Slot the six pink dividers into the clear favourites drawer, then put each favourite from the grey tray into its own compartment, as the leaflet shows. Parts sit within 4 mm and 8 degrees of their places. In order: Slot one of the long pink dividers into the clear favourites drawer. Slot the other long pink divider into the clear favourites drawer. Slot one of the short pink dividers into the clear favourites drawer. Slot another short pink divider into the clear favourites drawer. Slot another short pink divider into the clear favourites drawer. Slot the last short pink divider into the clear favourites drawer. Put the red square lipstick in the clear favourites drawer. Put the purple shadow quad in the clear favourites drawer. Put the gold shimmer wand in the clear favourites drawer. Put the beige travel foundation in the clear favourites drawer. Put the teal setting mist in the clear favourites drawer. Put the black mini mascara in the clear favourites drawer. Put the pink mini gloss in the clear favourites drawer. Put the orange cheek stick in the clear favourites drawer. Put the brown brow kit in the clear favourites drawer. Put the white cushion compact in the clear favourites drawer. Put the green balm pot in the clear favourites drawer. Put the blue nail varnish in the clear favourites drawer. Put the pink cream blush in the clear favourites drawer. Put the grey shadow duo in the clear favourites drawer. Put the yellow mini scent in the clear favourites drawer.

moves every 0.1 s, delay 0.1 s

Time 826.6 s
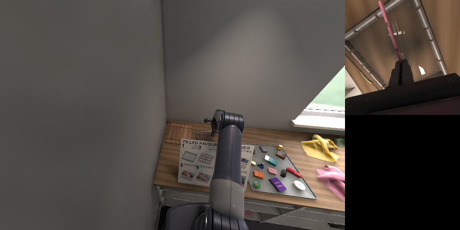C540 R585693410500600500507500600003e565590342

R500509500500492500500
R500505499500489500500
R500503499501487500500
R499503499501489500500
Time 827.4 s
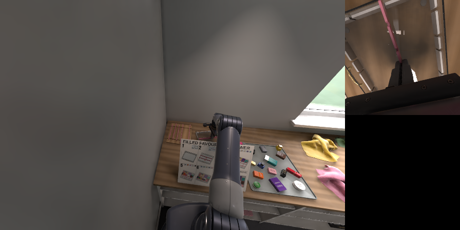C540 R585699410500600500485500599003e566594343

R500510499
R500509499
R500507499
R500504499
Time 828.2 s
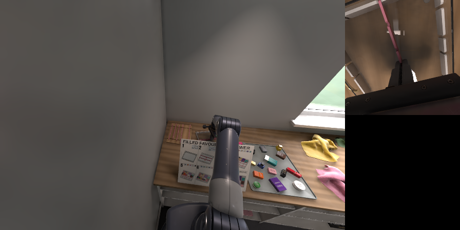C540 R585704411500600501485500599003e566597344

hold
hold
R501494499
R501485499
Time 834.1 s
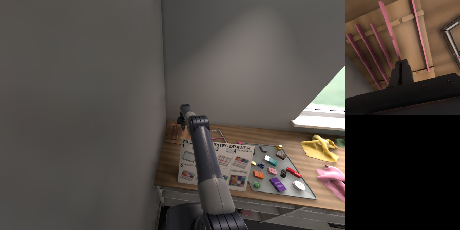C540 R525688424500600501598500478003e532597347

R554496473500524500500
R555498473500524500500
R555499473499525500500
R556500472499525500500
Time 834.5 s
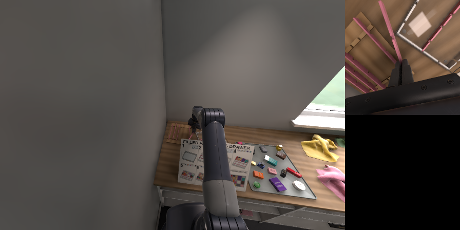C540 R549687413500600501583501445003e544583342

R555500472500524499500
R555500473500524499500
R554500473500524500500
R551501474500523500500
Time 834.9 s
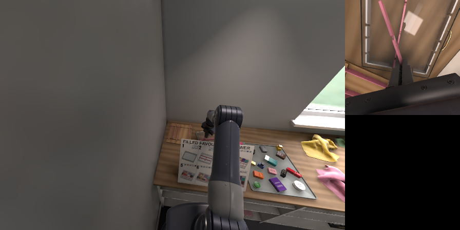C540 R573687402500600501557500418003e557576337

R536504481500517499500
R522508489499510499500
R510506495499505500500
R503502498500501500500
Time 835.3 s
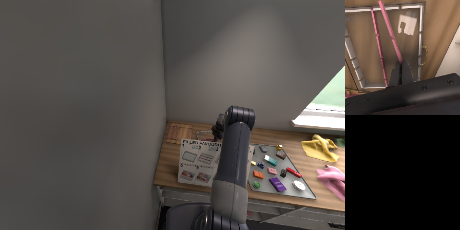C540 R587690395501600500537500407003e566575334

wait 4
R499499499
hold
R499499499
hold
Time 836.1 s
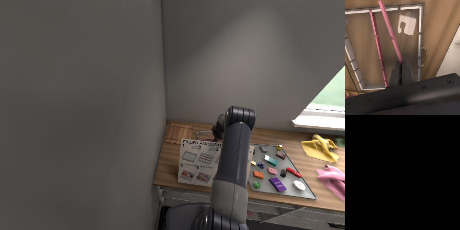C540 R587690395501600500537500407003e567576334

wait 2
R499507499
R498515499500501500500
R499516499500503500500
R500511500501505500500
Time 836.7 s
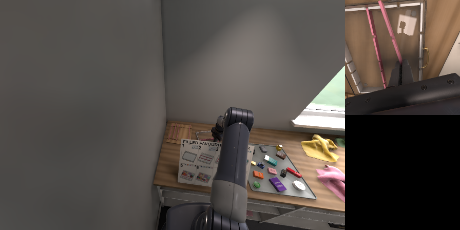C540 R587694395501600500536500407003e567578336

R500506500501510500500
R500504499500514500500
R500504499500512500500
R500504499500508500500
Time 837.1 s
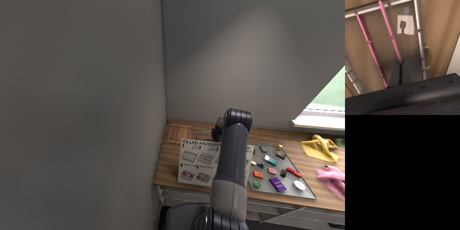C540 R587697395501600500521500402003e567580337

R500505499500504500500
R500506499
R500508499
R500509499
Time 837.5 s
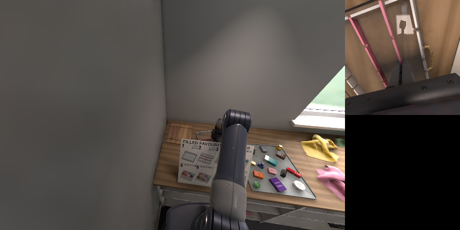C540 R587700395501600500515500401003e568582338

R500509499
R500508499
R500504499
hold
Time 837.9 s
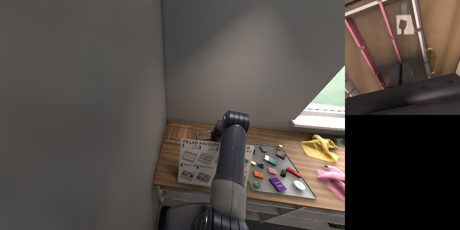C540 R587704395501600500515500401003e568585339

hold
R500503499500500500510
hold
hold
hold
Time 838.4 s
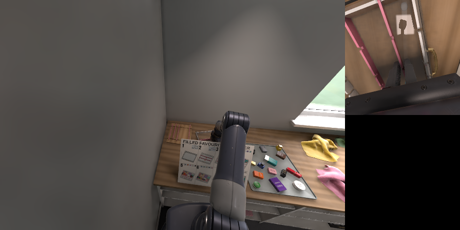C540 R587705395501600500515500401013e568585339

R500493499
R500483499
R500475499
R499471499
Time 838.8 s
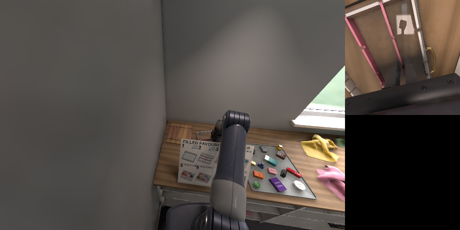C540 R587701395501600500515500401013e568583338

R490471503501496500505
R475476509501489500500
R461483514501483499500
R451491518501479499500
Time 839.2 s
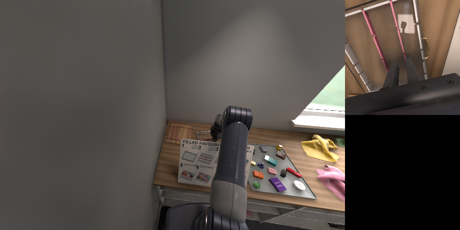C540 R579689398501600502526502404018e561574336

R447496519501477500500
R445497520501476500500
R446497519502476499500
R446497519502476499500
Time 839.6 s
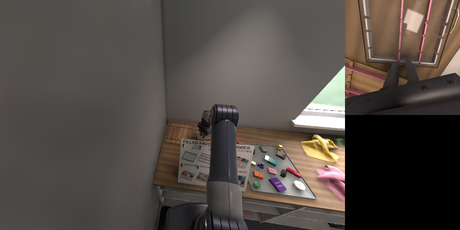C540 R559687405501600503554502416018e551576338

R446497520502477499500
R446497520502477499500
R446497519502476499500
R446497519501476499500
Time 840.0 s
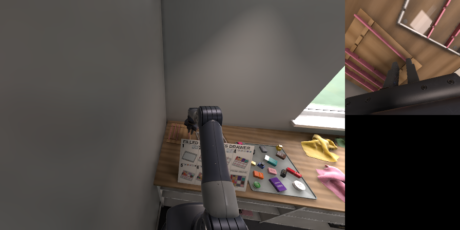C540 R535686414502600506580502440018e538580341

R447498519501477499500
R449497519502478498500
R458500515502481499500
R475507509501488500500
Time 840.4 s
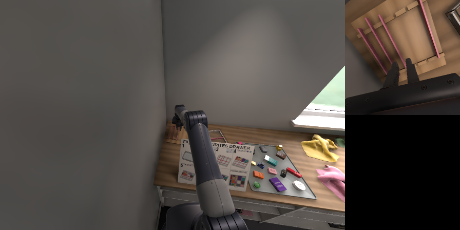C540 R511685422502600508596500473018e525589343

R489508504501494500500
R496504501
hold
hold
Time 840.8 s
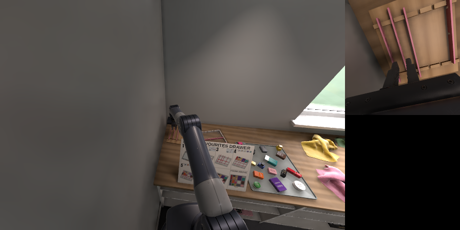C540 R504688425502600509599500484018e521595344

hold
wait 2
R502498499
hold
R502499499
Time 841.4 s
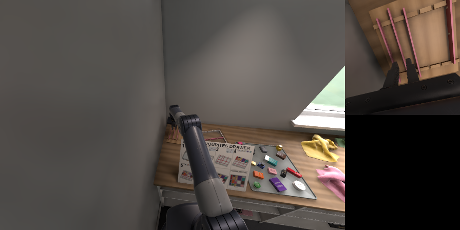C540 R504688425501600509599500484018e521595344

hold
hold
R500508499
R500517499
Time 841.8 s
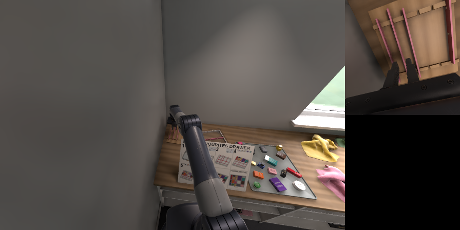C540 R504688425501600510599500484018e522595344

R500521500
R500520500500500500500
R500517499
R501514499
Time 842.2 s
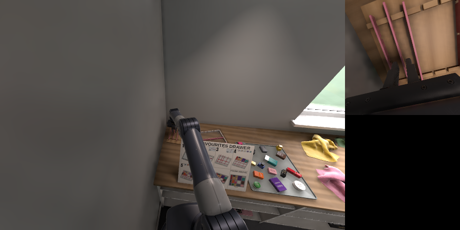C540 R504698425501600509599500484018e521601346

R501512499500500500500
R501510499
R500505499
hold
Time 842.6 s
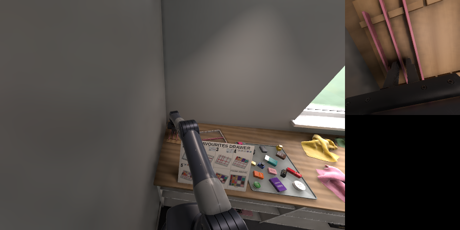C540 R504703425502600509599500484018e521605347

hold
R501499499500500500482
hold
hold
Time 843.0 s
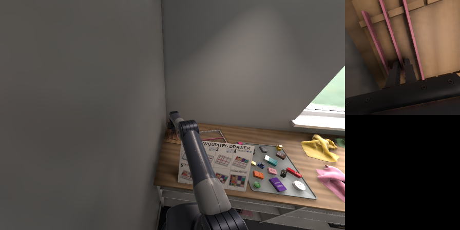C540 R504703425502600509599500484008e521605347

hold
hold
hold
R501487499
R502474499
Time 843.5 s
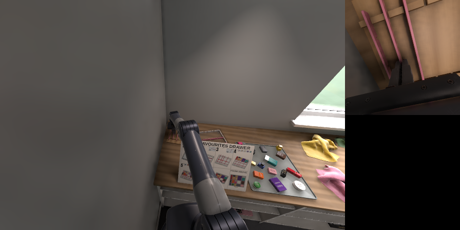C540 R504703425502600509599500484003e521606347

R505464498
R512464496
R530473492500499500500
R548487488
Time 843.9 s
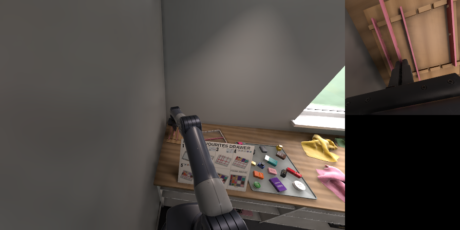C540 R507690425502600509599500484003e523595345

R557495486500499501500
R560498485500498500500
R561500484
R560500484500499500500
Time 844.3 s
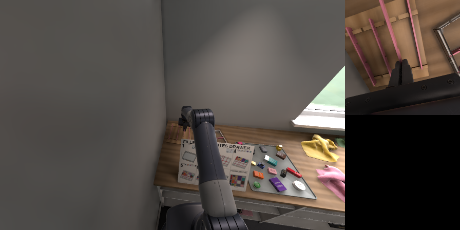C540 R530686420501600509599500486003e535583342

R559499485499498500500
R559499485500498500500
R559500484500499500500
R559499485500499500500
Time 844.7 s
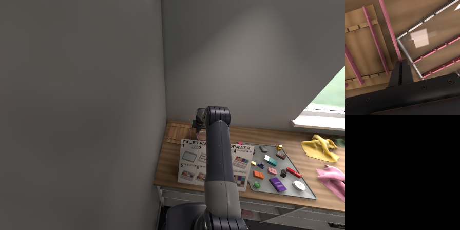C540 R556687413500600509599501489003e550579340

R560500485500498500500
R558500485
R558500484500499500500
R555500485500499500500
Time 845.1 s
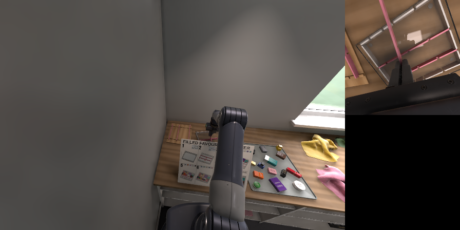C540 R582687407500600509600501491003e564578337

R541504489500499500500
R524508494
R510506497
hold
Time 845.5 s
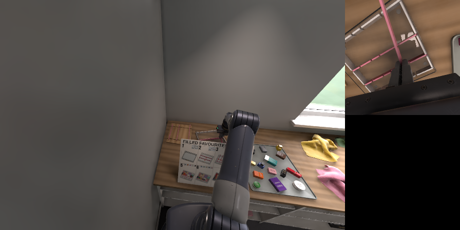C540 R600689403499600508600502493003e574582335

hold
R499499499
hold
hold
R499499499
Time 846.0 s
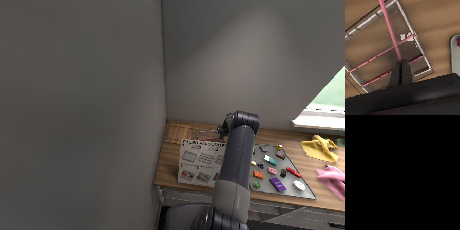C540 R601690403499600508600501492003e574582335

R498499499
hold
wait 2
R500508499
R500516498501499500500
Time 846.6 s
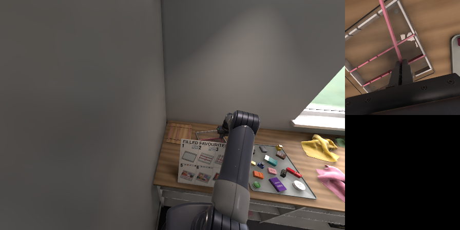C540 R600690403499600509600501492003e574583335

R500517498501497500500
R500511499500495499500
R500507499500490499500
R500504499501486499500
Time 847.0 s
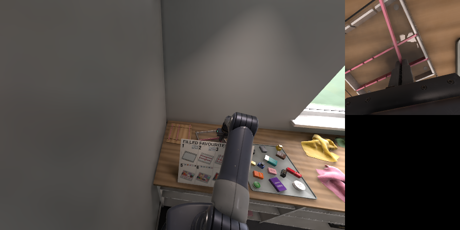C540 R600696403499600509600501497003e575586336

R500503499501487499500
R500504499500491499500
R500505500
R500506499
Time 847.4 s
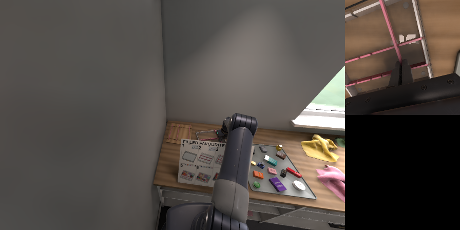C540 R600698403499600509599500515003e575587337

R500508499
R500510499
R500510499
R500507499
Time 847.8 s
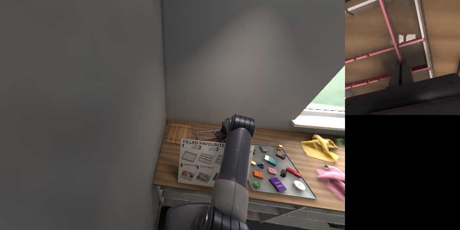C540 R601702403499600509599500515003e576590338

R500504499
hold
hold
R500503499500499500510
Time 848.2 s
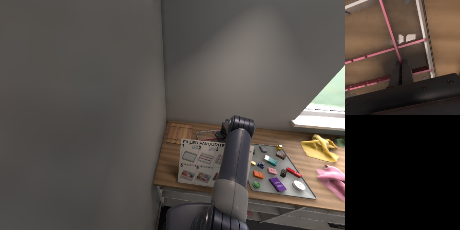C540 R601704403499600509599500515003e576591338

hold
hold
hold
R499494499
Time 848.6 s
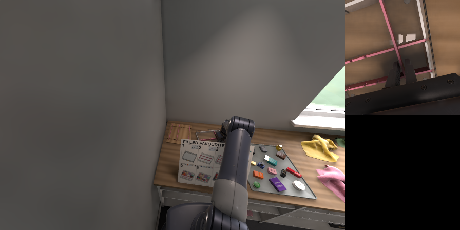C540 R601705403499600508599500516013e576592338

R499484499
R499473499
R499468499
R489471503500502500505
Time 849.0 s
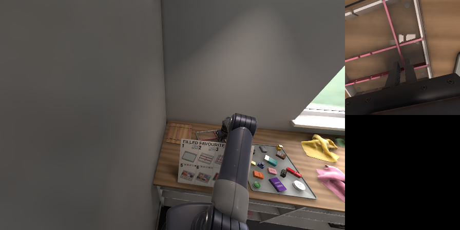C540 R600697403499600509599500516013e575587337

R472476509499505500500
R456483513498506500500
R448491515498507500500
R444495517498508501500
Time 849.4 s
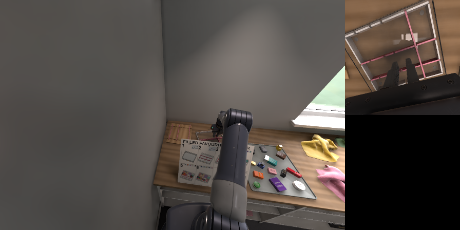C540 R586688407500600507600500509018e568580337

R442496517498509501500
R442496517497509501500
R443496517497508500500
R445496517498508500500
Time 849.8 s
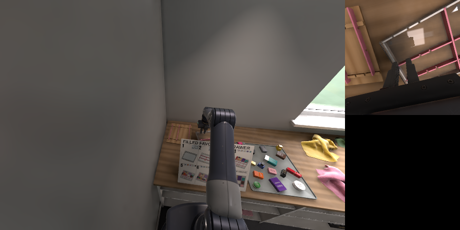C540 R561686415500600503600500495018e554582341

R446496516498508501500
R455500513499506501500
R472507508499504500500
R487508504
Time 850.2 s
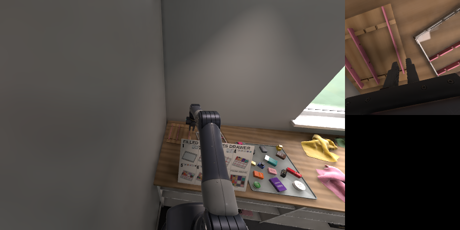C540 R540686421500600501599500485018e542588345

R495504501
hold
hold
hold
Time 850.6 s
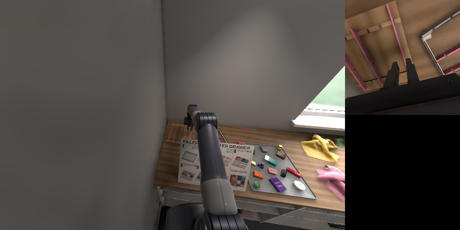C540 R537688422500600500599500484018e539592346

hold
R501499499
R502499499
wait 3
R501508499
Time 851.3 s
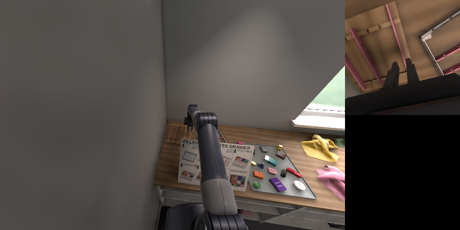C540 R538688422500600500599500484018e540592346

R501517499500501500500
R501521499
R500520499
R500517499
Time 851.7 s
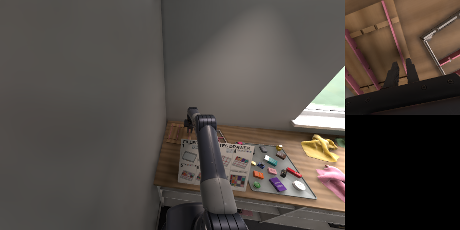C540 R538696422500600500599500483018e540597347

R500514499
R501512499
R501510499
R500505500
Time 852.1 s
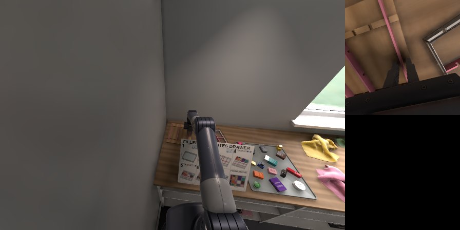C540 R538702422500600500599500483018e540601348

hold
hold
R501499499500500500482
hold
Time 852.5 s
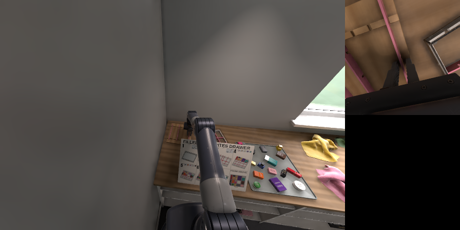C540 R538703422500600500599500483017e540602348

hold
hold
hold
hold
R500489499
